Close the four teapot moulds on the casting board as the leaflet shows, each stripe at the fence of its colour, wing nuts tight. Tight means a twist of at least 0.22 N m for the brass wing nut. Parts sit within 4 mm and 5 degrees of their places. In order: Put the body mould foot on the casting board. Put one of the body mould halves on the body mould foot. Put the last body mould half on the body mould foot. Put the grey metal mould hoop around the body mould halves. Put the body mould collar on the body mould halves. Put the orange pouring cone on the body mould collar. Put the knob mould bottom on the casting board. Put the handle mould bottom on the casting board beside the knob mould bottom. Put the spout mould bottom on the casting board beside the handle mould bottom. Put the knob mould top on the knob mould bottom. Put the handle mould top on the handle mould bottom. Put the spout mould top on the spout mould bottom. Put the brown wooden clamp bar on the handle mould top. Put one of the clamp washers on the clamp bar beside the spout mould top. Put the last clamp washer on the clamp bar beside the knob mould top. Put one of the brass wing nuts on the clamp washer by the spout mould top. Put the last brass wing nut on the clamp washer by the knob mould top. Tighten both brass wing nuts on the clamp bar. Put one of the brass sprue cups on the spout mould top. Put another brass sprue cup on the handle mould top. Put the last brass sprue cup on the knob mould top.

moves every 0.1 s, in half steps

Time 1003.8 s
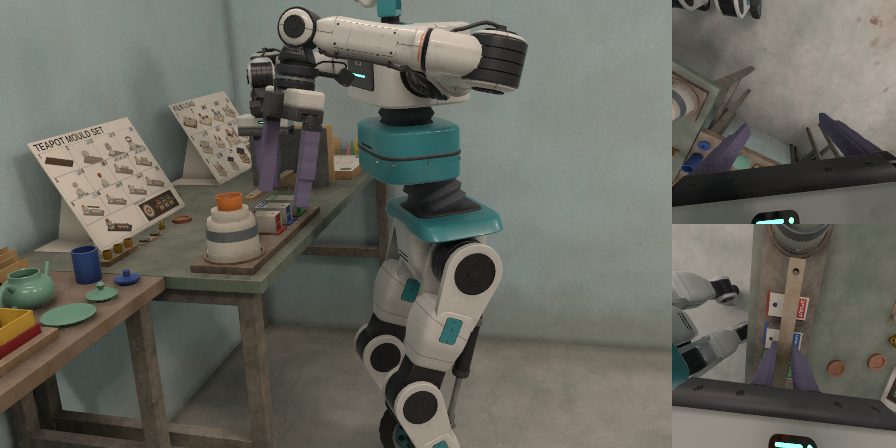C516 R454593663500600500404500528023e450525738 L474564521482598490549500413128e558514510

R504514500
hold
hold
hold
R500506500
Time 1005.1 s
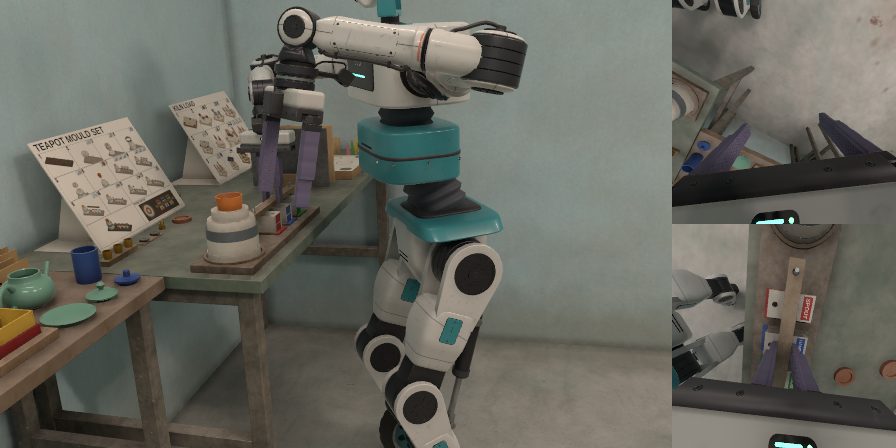C516 R455603663500600500404500528023e450529738 L474564521482598490549500413128e558514510

R500512500
R500506500
hold
hold
R500504500500502500513
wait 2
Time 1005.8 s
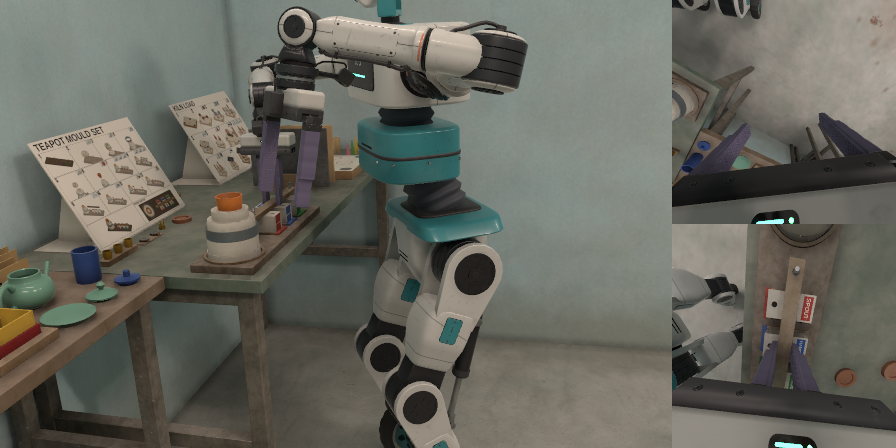C516 R455604663500600500404500528023e450529737 L474564521482598490549500413128e558514510

hold
hold
hold
hold
hold
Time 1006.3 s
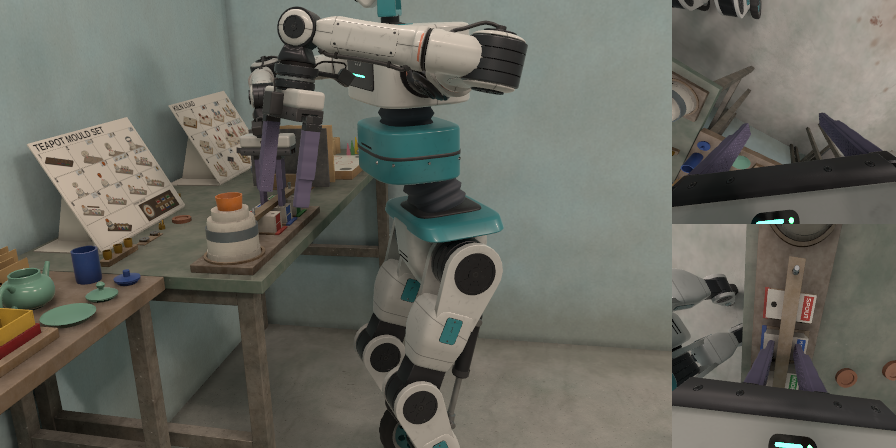C516 R455604663500600500404500529036e450530737 L474564521482598490549500413128e558514510

R498486499
R494474498498502499500
R478464496498510499500
R455464494497520501500
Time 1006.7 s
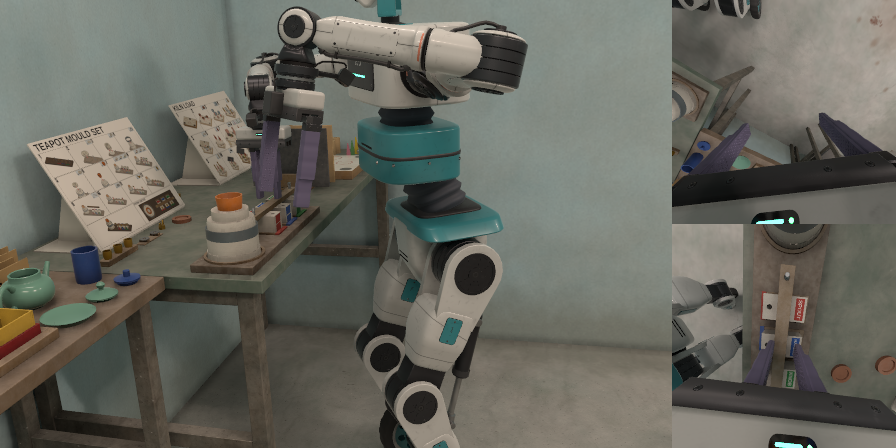C516 R451598662500600498406501534036e450528738 L474564521482598490549500413128e558514510

R426478487497536501500
R400494481495548502500
R391504478494552504500
R390508480495552507500
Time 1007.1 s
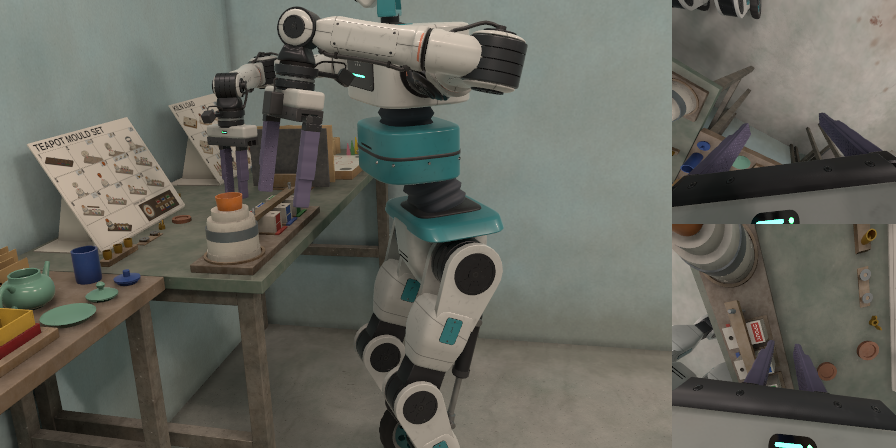C516 R430597658498600496423501564036e449527735 L474564521482598490549500413128e558514510

R388508479495552507500e486500465
R387508481495552507500e485496460
R387508481495552507500
R387508481496552509500
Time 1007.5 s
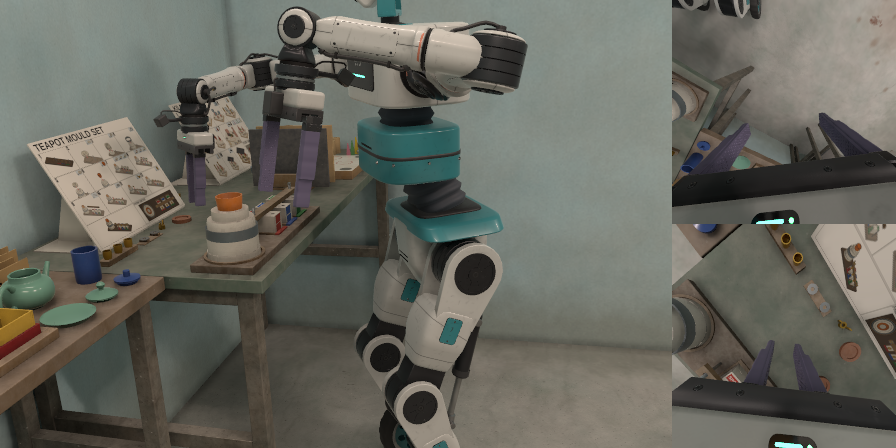C516 R406599654492600495453501589036e446527726 L474564521482598489549500413128e558514510

R387508481498552510500
R389508482498552510500
R391514482498552510500
R401522484499546508500
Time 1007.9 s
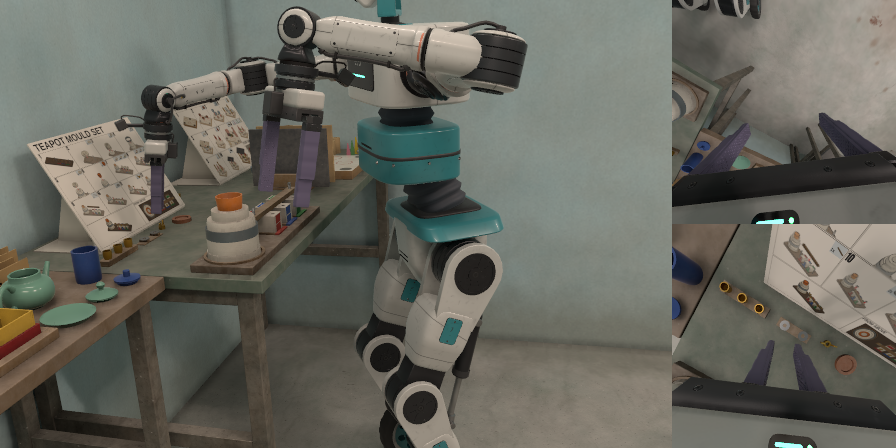C516 R383601650486599498490500600036e443529709 L474564521482598489549500413128e558514510

R433542490500532506500
R463558495500516506500
R484554498500506504500
R494538498
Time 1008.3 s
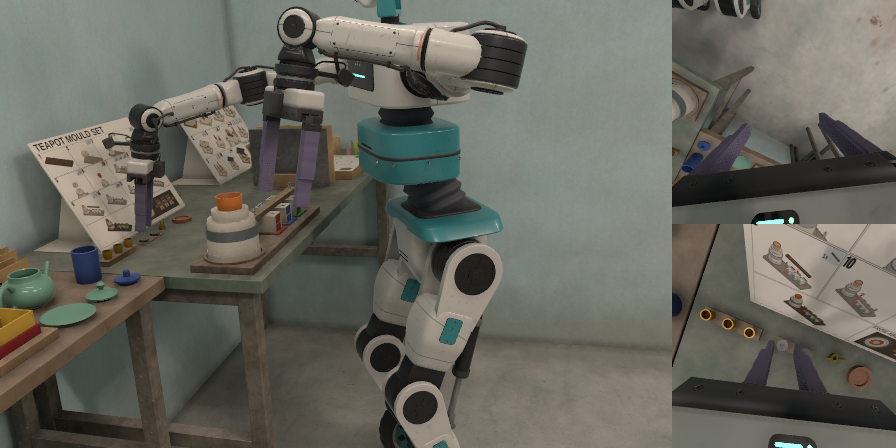C516 R375611649484599500502501600036e444534697 L474564522482598489549500413128e558514510

R499518497501500503500
hold
hold
R499500502
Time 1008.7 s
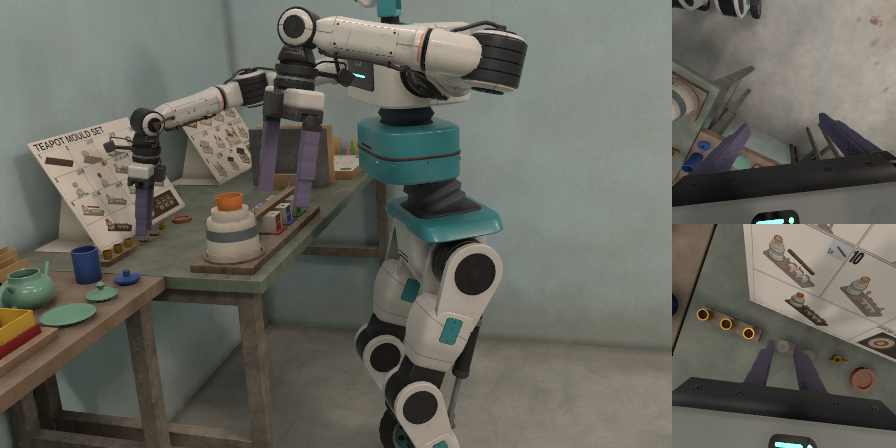C516 R375613649483599500502500600036e444535696 L474564521482598490549500413128e558514510

R500502500
R500510500
R501518498
R501522498
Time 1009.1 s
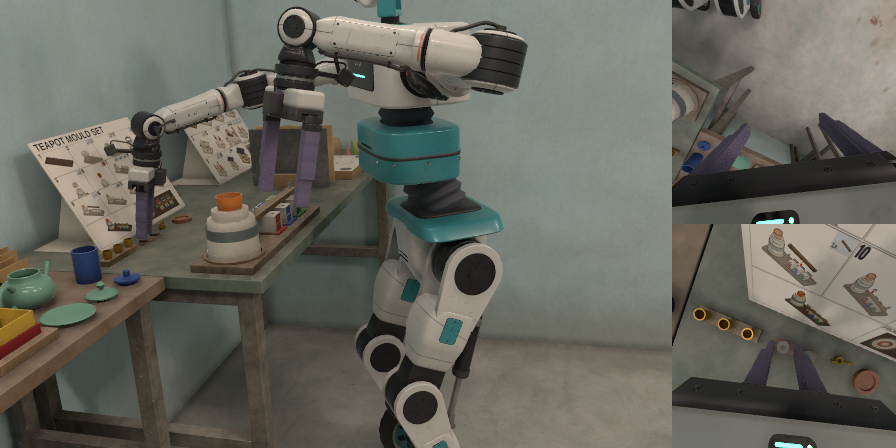C516 R375616649483599500502500600036e444536696 L474564521482598490549500413128e558514510

R501520498
R500514500
R500504500499498502500
hold
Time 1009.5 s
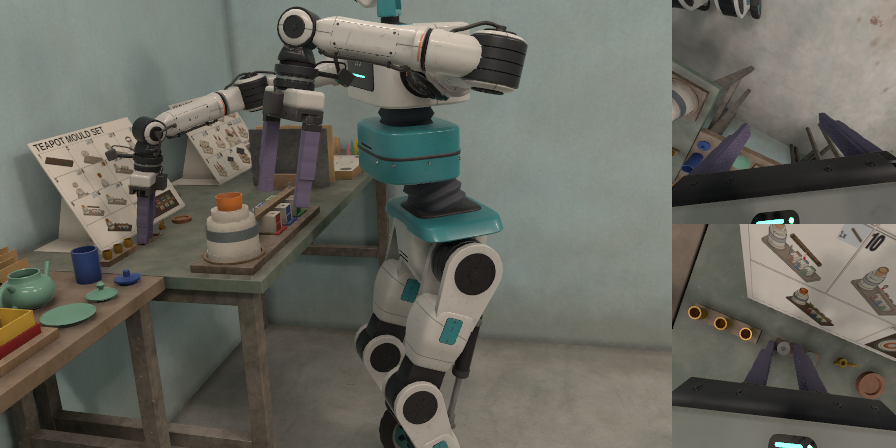C516 R376618649482598500501500600036e444537695 L474564521482598490549500413128e558514510

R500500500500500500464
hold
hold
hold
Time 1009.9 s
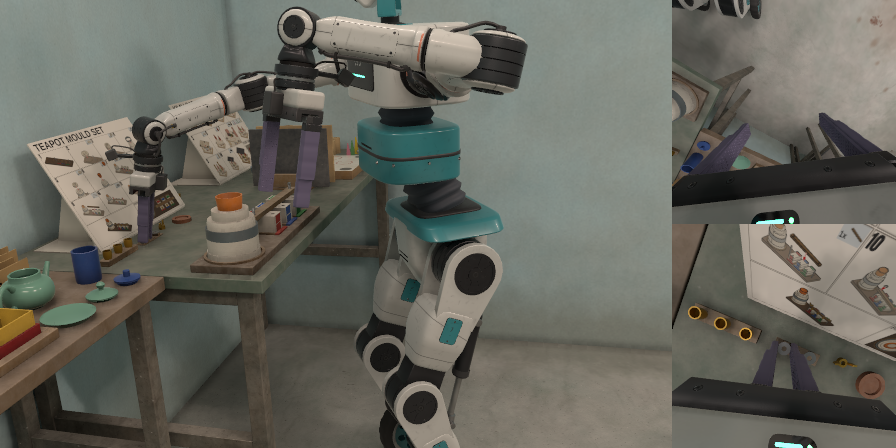C516 R376618648483598500501500600022e444537695 L474564521482598490549500413128e558514510

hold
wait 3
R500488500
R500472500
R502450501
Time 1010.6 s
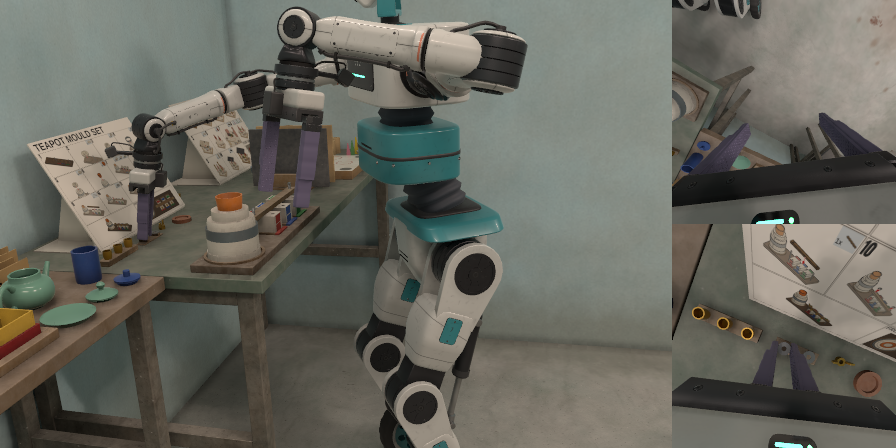C516 R376615648482598500501500600022e444536696 L474564521482598490549500413128e558514510

R509434499
R533430493
R561438487
R582458482
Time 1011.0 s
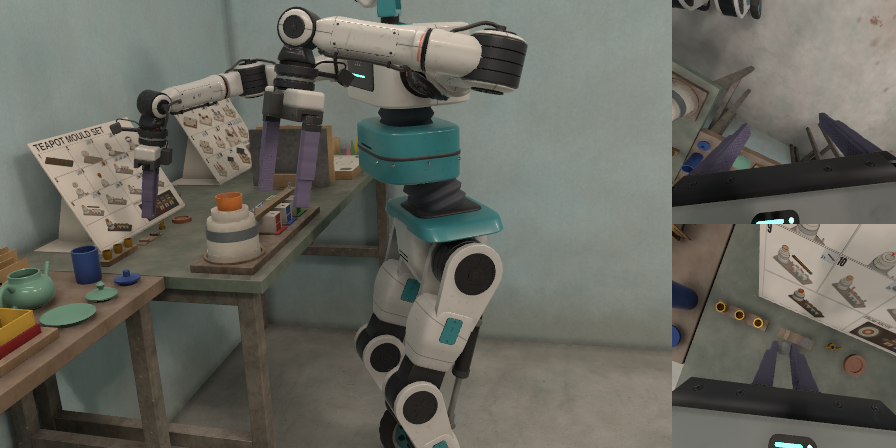C516 R382601647482598500501500600022e443529705 L474564521482598490549500413128e558514510

R595476480
R600486478
R603488477
R603488477
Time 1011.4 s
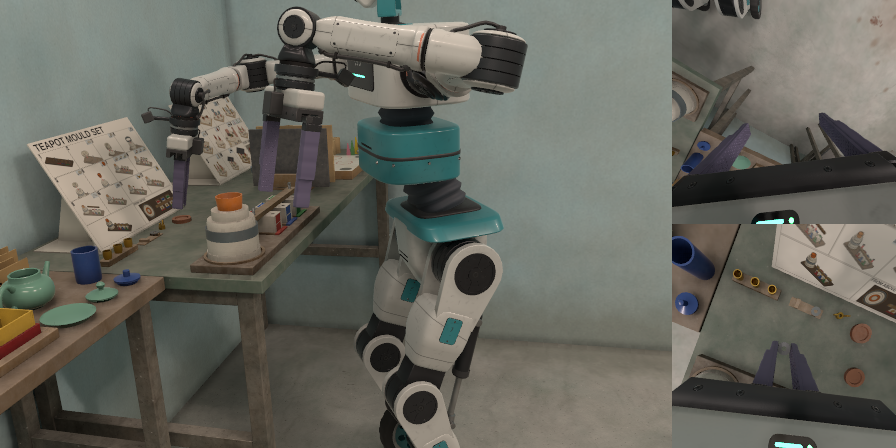C516 R403596642481598500501500600022e443527712 L474564521482598490549500413128e558514510

R603488477
R600488478
R601490476
R603490477
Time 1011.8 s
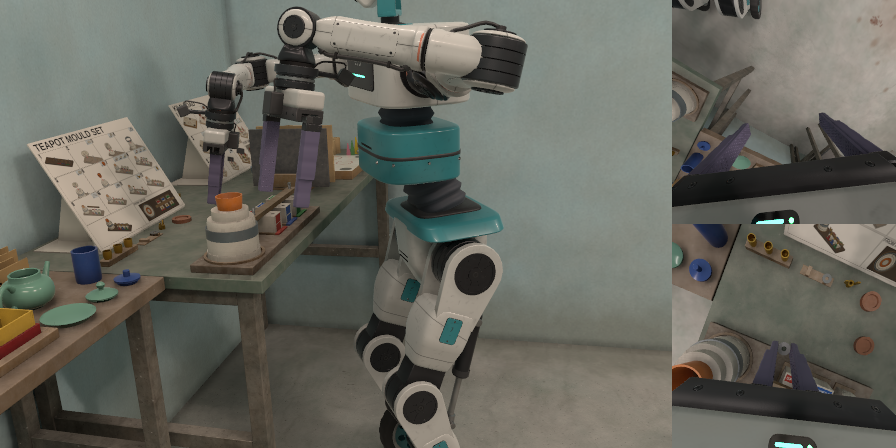C516 R425593637482598500501500600022e443526712 L474564521482598490549500413128e558514510

R601490476e497490473
R587498479
R568510485
R540520491
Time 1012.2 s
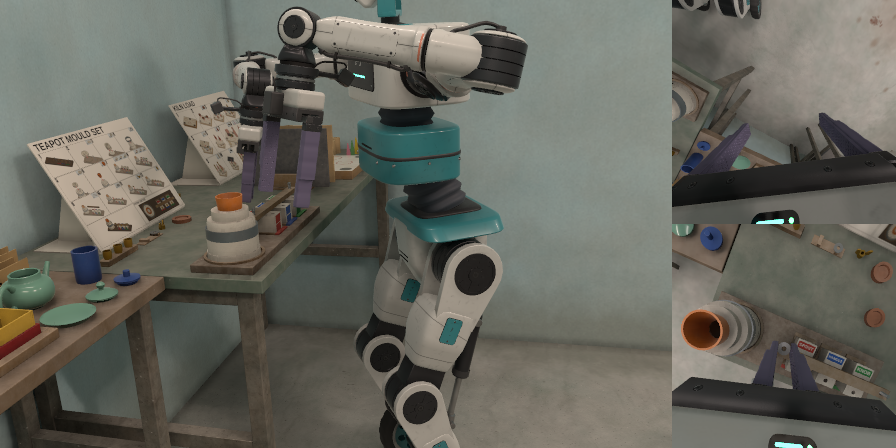C516 R444593633482598500501500600022e443525707 L474564521482598490549500413128e558514510

R514522497
R503514499
hold
hold
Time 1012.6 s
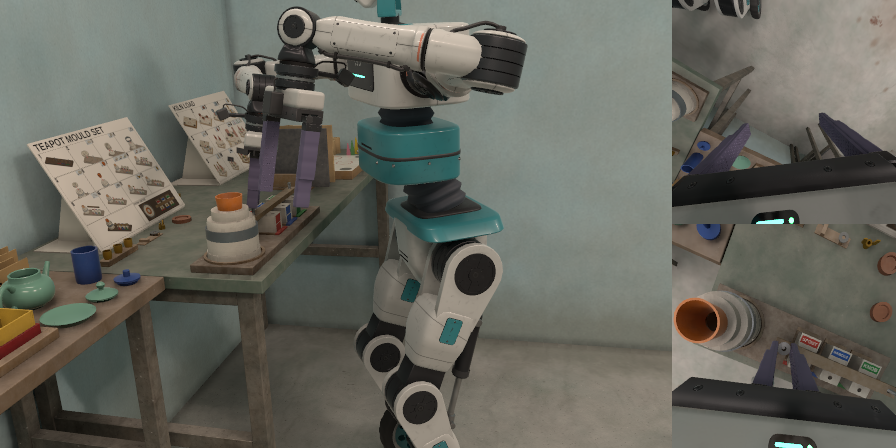C516 R446596633482598500501500600022e443527706 L474564521482598490549500413128e558514510

R500506500
R501510498
R499514497
R499516497
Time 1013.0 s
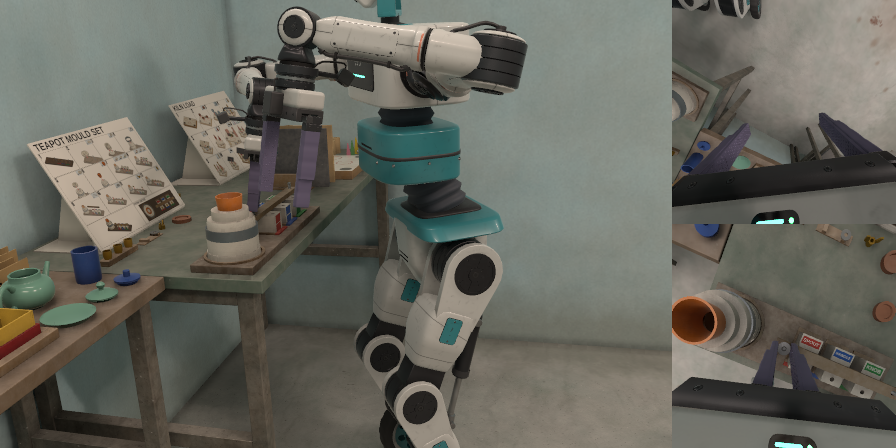C516 R446598632483598500501500600022e443528706 L474564521482598490549500413128e558514510

R500516500
R500512500
R500506500
R500502500
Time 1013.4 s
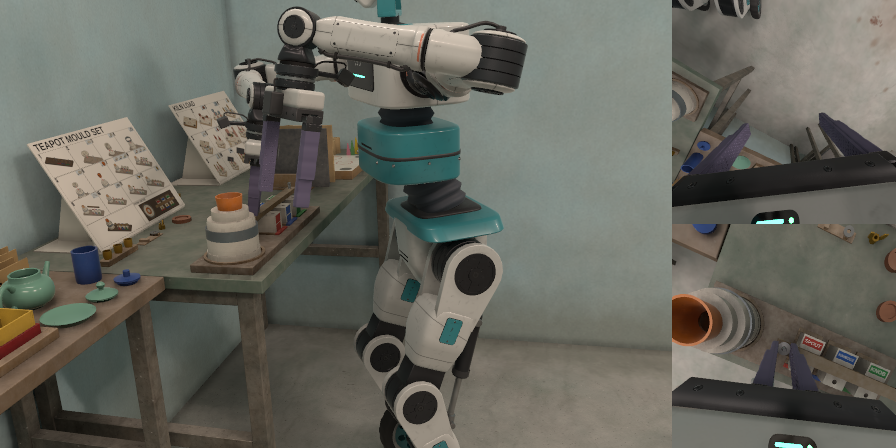C516 R446601632482598500501500600021e443529706 L474564521482598490549500413128e558514510

hold
hold
R500500500500500500511
hold
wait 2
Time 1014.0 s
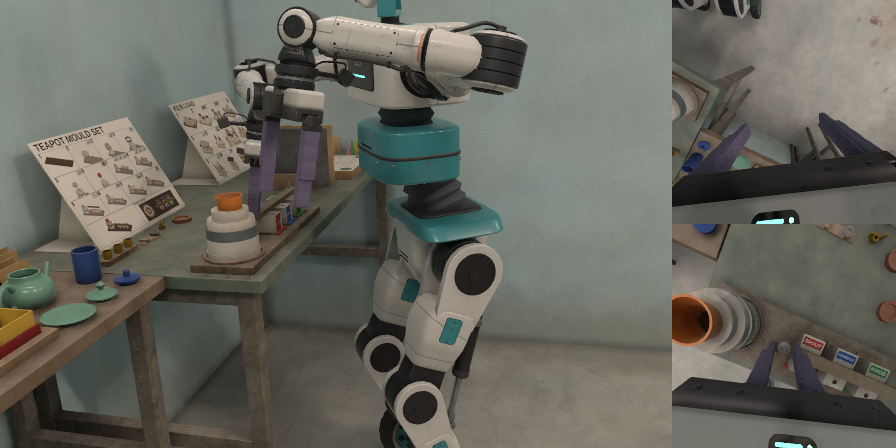C516 R446601632482598500501500600032e443530706 L474564521482598490549500413128e558514510

hold
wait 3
R500488500
R497474501500500500505
R487460506
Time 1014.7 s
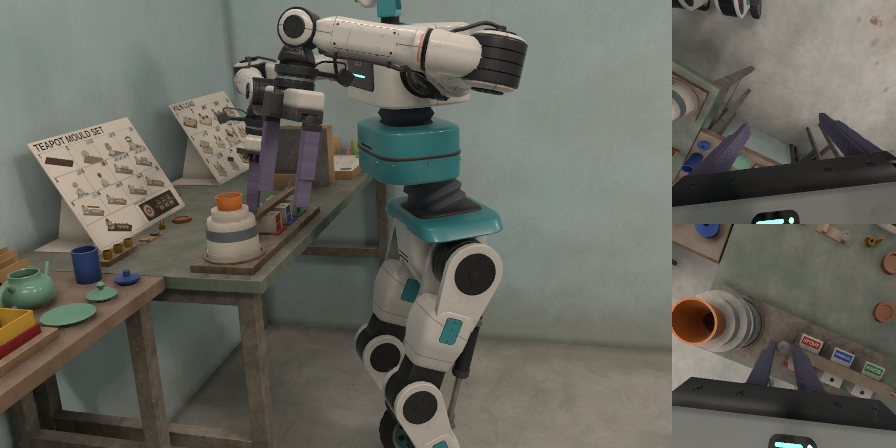C516 R445597633482598500501500600032e443528706 L474564521482598490549500413128e558514510

R472456513
R441474525
R416498537
R403512540
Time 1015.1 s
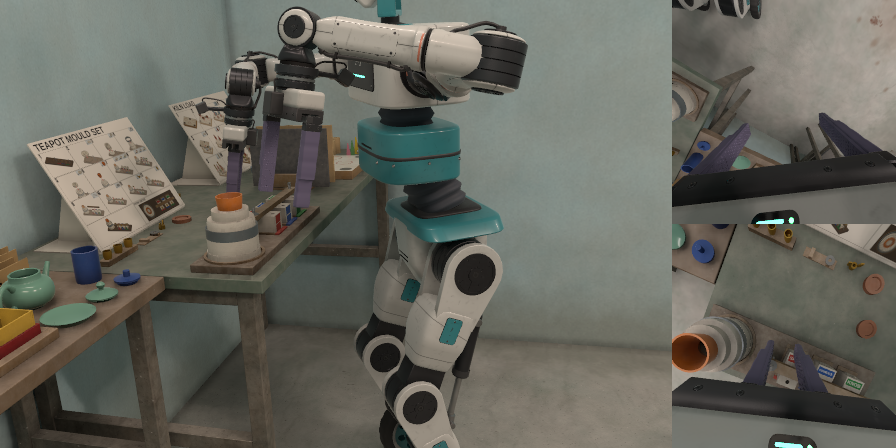C516 R431593639483599500501500600037e443525713 L474564521482598490549500413128e558514510

R403514542
R403514542
R403514540
R403514540
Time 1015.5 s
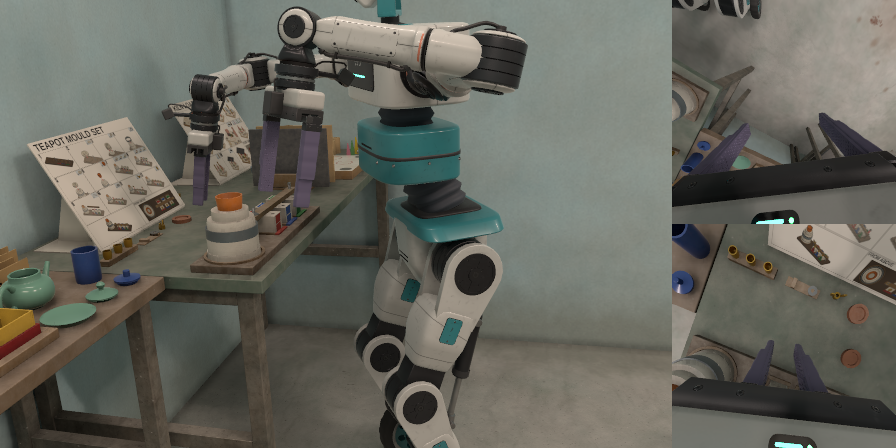C516 R410596648483599500501500600037e444527719 L474564521482598490549500413128e558514510

R402514540
R402514540
R403514540
R409518538
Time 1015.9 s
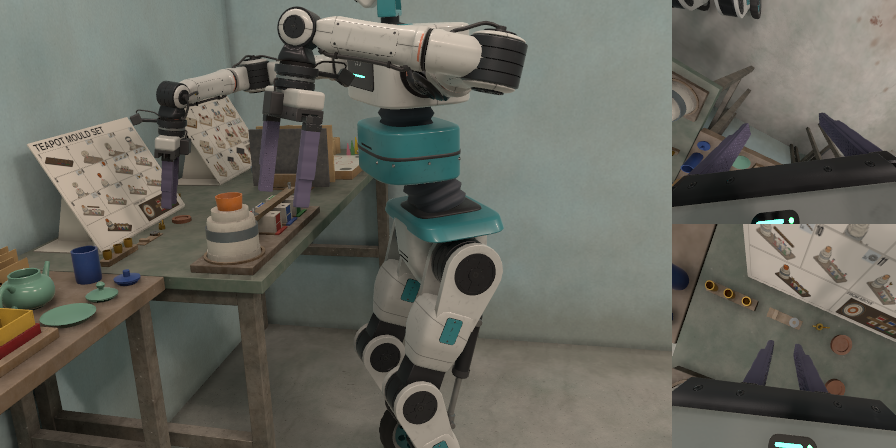C516 R389599657484599500501500600037e444528718 L474564521482598490549500413128e558514510

R419528533
R445546522
R471558508
R489550500
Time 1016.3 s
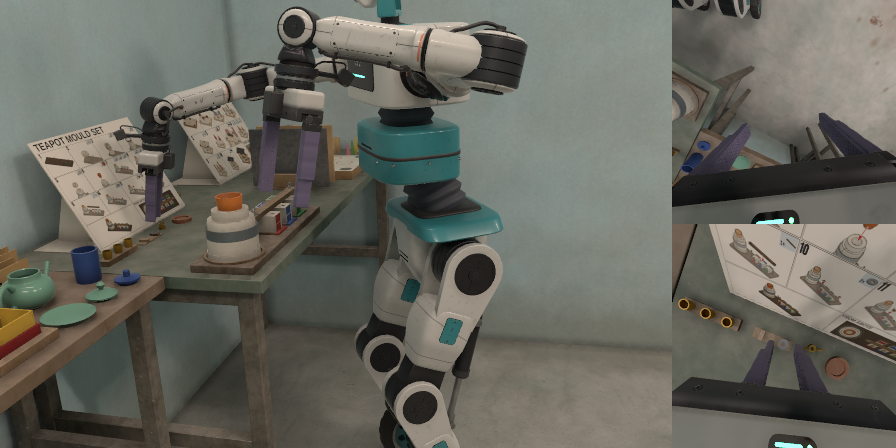C516 R379610661483599500501500600037e444532713 L474564521482598490549500413128e558514510

R498534499
R500518500
hold
hold
hold
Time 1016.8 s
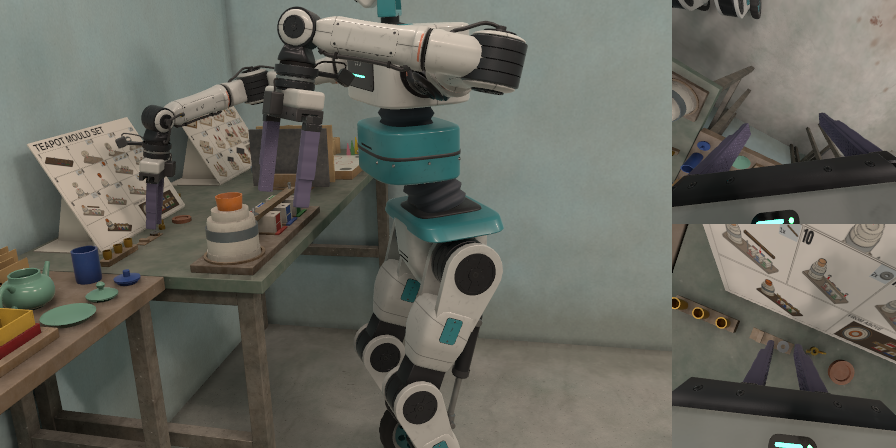C516 R378613661483598500501500600037e444535712 L474564521482598490549500413128e558514510

R501508498
R501518496
R501524496
R501522498
